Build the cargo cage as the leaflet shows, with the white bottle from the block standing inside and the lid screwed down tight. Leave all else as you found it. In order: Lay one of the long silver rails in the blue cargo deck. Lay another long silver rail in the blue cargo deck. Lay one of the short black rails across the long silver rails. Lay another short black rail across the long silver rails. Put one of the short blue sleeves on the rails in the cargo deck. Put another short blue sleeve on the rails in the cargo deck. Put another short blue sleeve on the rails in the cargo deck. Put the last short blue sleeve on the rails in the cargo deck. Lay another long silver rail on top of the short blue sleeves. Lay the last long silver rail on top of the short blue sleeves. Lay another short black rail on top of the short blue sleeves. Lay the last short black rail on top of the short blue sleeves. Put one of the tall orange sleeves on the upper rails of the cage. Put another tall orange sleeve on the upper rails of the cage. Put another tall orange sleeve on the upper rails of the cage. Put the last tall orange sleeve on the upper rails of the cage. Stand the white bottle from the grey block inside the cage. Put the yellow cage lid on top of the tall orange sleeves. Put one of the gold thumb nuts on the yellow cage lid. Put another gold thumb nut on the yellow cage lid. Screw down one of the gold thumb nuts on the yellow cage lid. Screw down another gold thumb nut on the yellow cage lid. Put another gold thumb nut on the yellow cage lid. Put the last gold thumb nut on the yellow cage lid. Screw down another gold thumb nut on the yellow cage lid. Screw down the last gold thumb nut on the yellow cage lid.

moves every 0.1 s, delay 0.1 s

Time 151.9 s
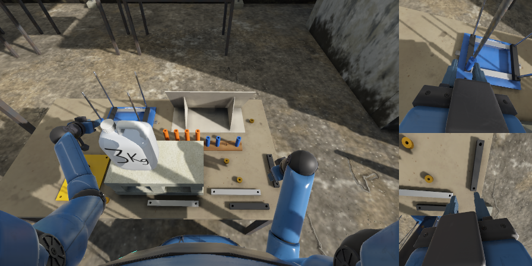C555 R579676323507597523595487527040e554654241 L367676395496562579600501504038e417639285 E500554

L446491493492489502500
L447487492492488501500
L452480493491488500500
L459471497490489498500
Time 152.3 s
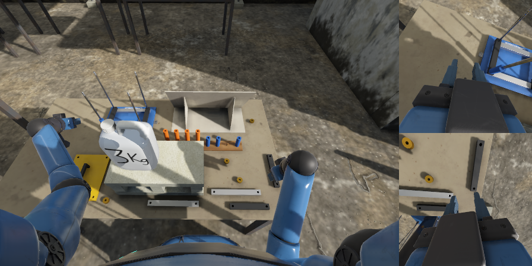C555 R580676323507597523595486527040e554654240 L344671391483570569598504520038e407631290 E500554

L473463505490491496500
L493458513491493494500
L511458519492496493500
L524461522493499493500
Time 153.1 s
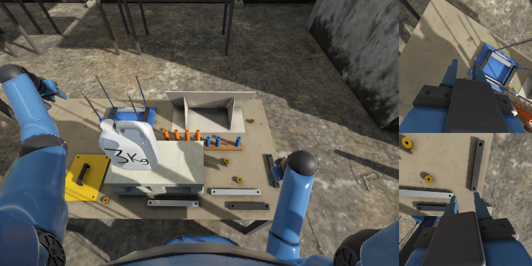C555 R579676323507597523595486527040e554654240 L345641403488587548595496532038e399604311 E500554

L544474516496505494500
L546475515496506495500
L547476513496506495500
L547477511495506496500
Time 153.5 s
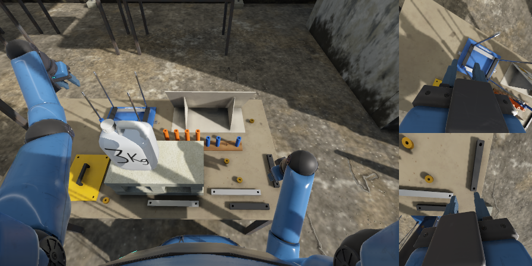C555 R579676323507597523595486527040e554654241 L365629410498590543596489526038e405597318 E500554

L547478509495506496500
L548478507495507496500
L549479505495508497500
L550480504496508497500
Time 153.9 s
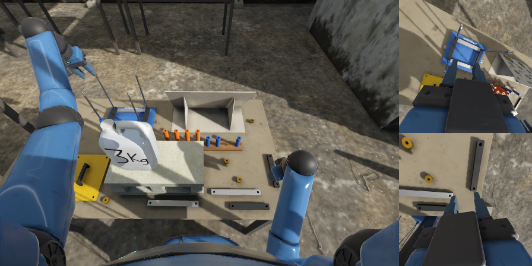C555 R579676323507597523595486527040e554654240 L383620414506593537597486519038e412591324 E500554

L550481502496508497500
L550481500495508498500
L550482498495509499500
L551483496495509499500
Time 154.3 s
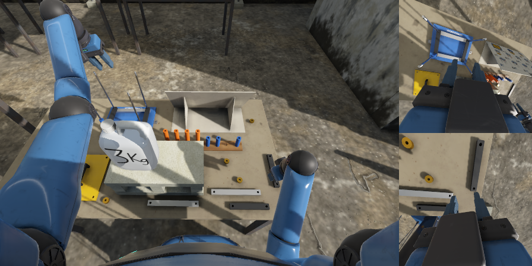C555 R579676323507597523595486527040e554654241 L408611415515595529598483507038e421587329 E500554

L551483497496509499500
L550483498498509500500
L550485500500509501500
L551486503503509501500
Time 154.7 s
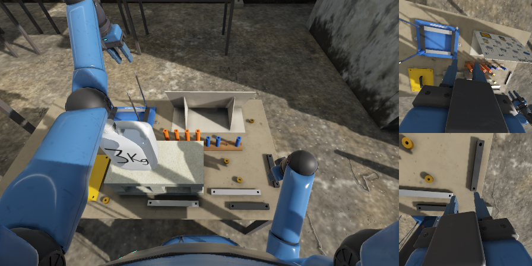C555 R579676323507597523595486527040e554654240 L430603414518596521598482494038e432584332 E500554

L551486503504509501500
L551488502504509501500
L552491500504510502500
L552494497504510503500
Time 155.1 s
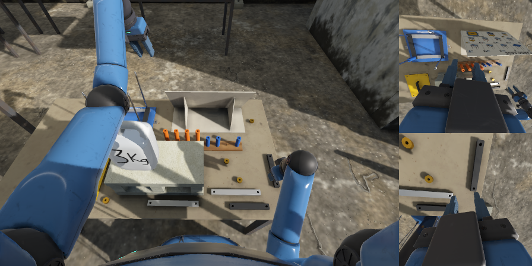C555 R579676323507597523595486527040e554654240 L453597415519595523597485480038e444584334 E500554

L552498495503510504500
L551502492503511504500
L549508489503511505500
L547515487502511507500
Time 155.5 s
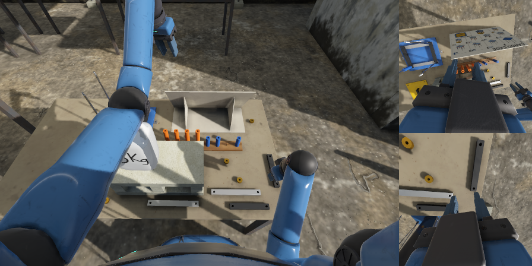C555 R579676323507597523595486527040e554654241 L476596413518595525593492464038e458586333 E500554

L543522484502511508500
L537529481501510508500
L530535479500508509500
L523539479500507509500
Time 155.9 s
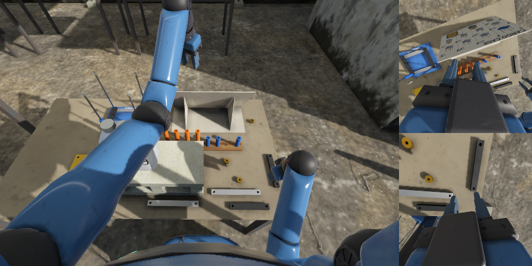C555 R579676323507597523595486527040e554654241 L495606406511596526586504449038e470594327 E500554

L520542481501507508500
L519545485504506507500
L521546490508505504500
L524545494511505501500
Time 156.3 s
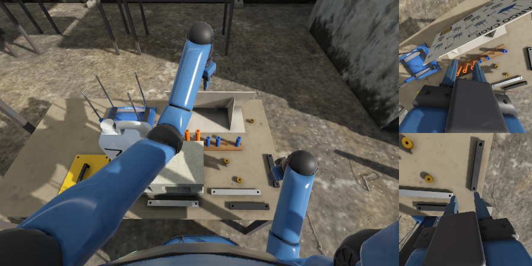C555 R579676323507597523595486527040e554654241 L505625398501596528579516441038e478608318 E500554

L527543494513506498500
L529541491513506496500
L531538486511505493500
L534535482510505490500
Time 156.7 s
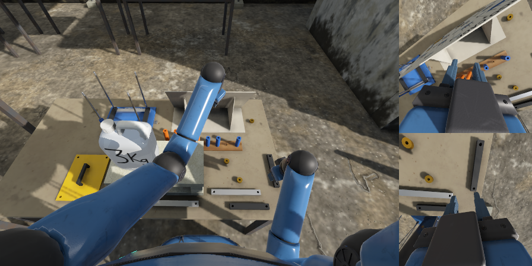C555 R579676323507597523595487527040e554654240 L516644395506589544574526438038e479624305 E500554

L536533479508505487500
L536531476505504486500
L535529474502504486500
L533529474500504486500
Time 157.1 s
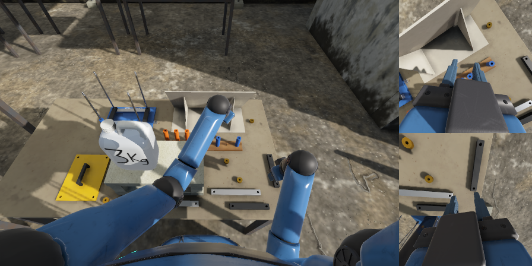C555 R579676323507597523595487527040e554654241 L532659386524581553574520436038e477636291 E500554

L528530478498504487500
L522531483497504490500
L515530488498503493500
L509528492498503496500
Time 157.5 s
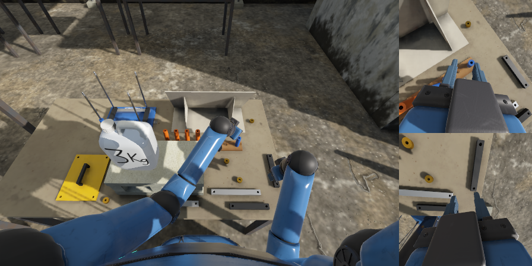C555 R579676323507597523595486527040e554654241 L544672377542576550573505432038e474641283 E500554

L506523495498502497500
L503518497
L500513498500501500500
L500508499500501500500
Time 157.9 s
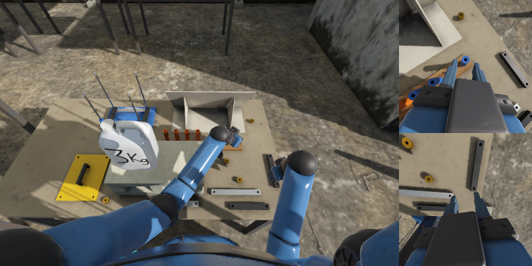C555 R579676323507597523595486527040e554654241 L547683374546575547571500430038e474642281 E500554

L500504500
hold
hold
hold
hold
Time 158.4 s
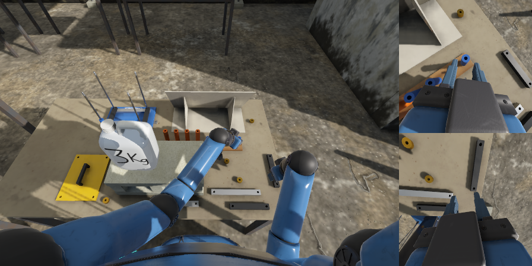C555 R579676323507597523595486527040e554654241 L547685374547575547571500429038e473642281 E500554

hold
L502505502500501500500
L505511505
L507515508
L509517509
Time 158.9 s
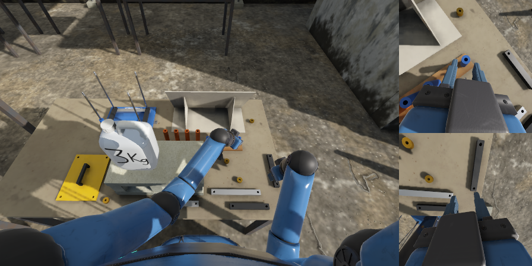C555 R579676323507597523595486527040e554654241 L549688376547575546570500428038e474641283 E500554

L508516508
L507512507
L505508505
L503506502
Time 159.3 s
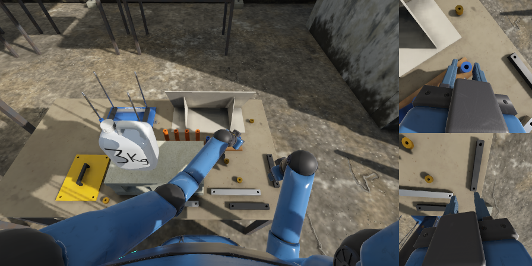C555 R579676323507597523595486527040e554654240 L552695379547575546570500428038e478638288 E500554

hold
L500501500
L500500500500500500462
hold
hold
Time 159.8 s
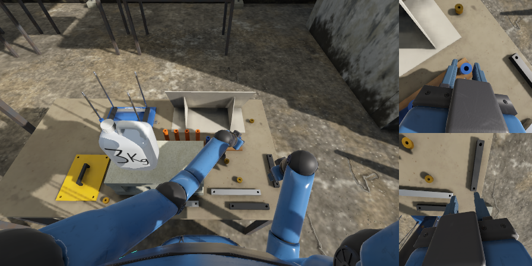C555 R579676323507597523595486527040e554654241 L553696379547575546570500428038e479636289 E500554

hold
hold
hold
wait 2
L500490500
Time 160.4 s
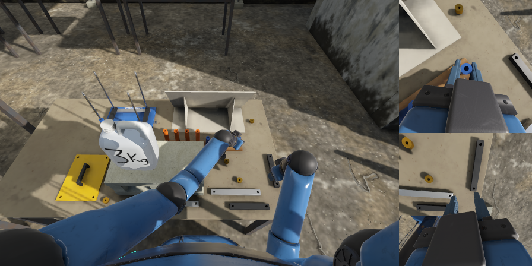C555 R579676323507597523595486527040e554654241 L553696379547575546570500428025e479636289 E500554

L500478501
L500469501
L500462502
L499456507
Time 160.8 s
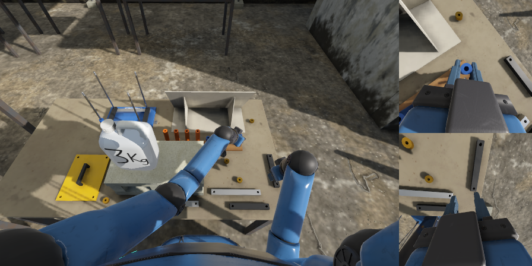C555 R579676323507597523595487527040e554654240 L553688380547575546570500428025e479637288 E500554

L499453513
L498453518500500499500
L497455521
L495454522
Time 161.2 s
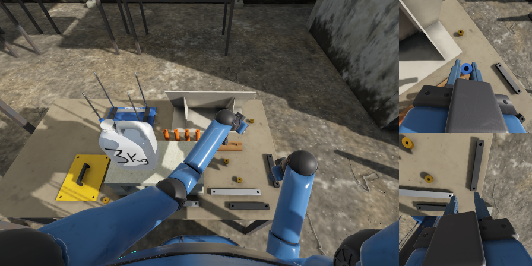C555 R579676323507597523595486527040e554654241 L553670384547575546570500428025e480634292 E500554

L494453520
L492453518
L492453517501500499500
L490453516501501499500
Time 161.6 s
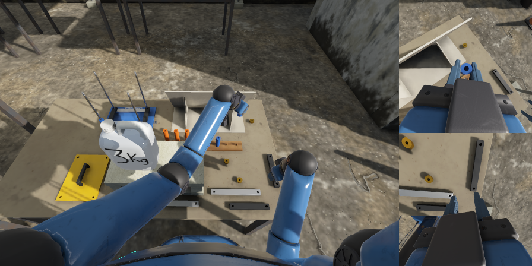C555 R579676323507597523595486527040e554654240 L550648394548575546570499429025e482626301 E500554

L489453515501501500500
L488453513
L486452512501501501500
L486452510
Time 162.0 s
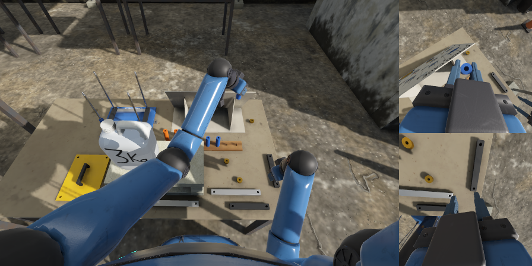C555 R579676323507597523595486527040e554654240 L545627400549574547569500428025e482618309 E500554

L485452508501501500500
L483453506502501500500
L482453505502501501500
L482453503501501501500
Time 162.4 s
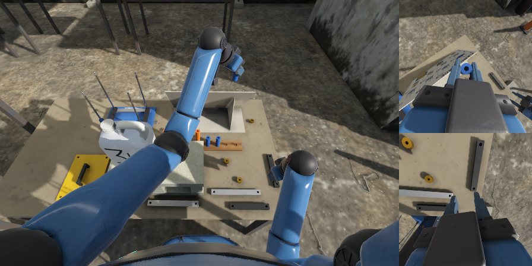C555 R579676323507597523595487527040e554654240 L538606404549573548568502427025e481608316 E500554

L481453501501501501500
L480453500502501502500
L479454498502501502500
L478455496502501502500
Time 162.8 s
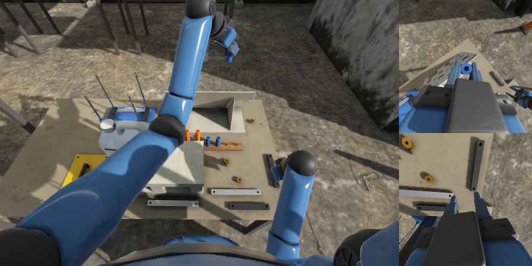C555 R579676323507597523595487527040e554654240 L531588405549573548567505426025e479598323 E500554

L478456495502501502500
L479459493502502502500
L481464493
L485471494501501501500
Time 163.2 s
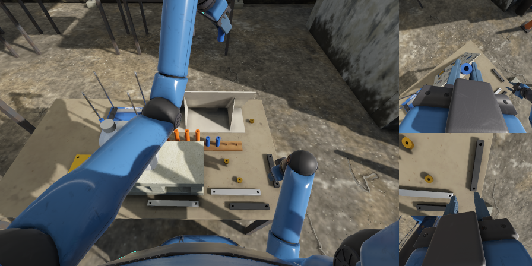C555 R579676323507597523595486527040e554654241 L521568403547573550565509425025e476587328 E500554

L488479495
L493489497501500501500
hold
hold
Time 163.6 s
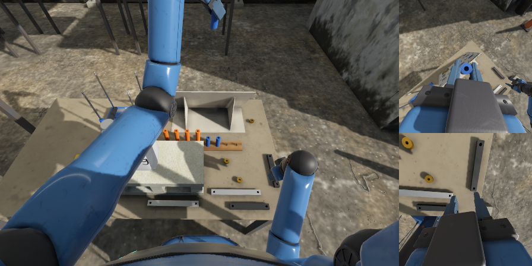C555 R579676323507597523595486527040e554654241 L515556400547572551564512424025e474581330 E500554

hold
hold
hold
L501499500
hold
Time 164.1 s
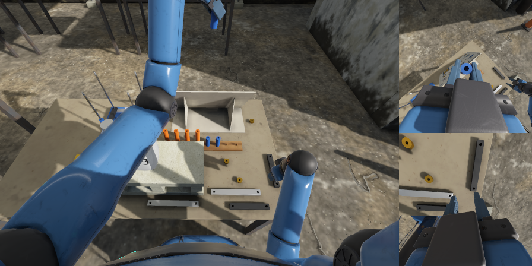C555 R579676323507597523595486527040e554654241 L515557400546573551564512424025e474581330 E500554

hold
L500500499
hold
B500503500
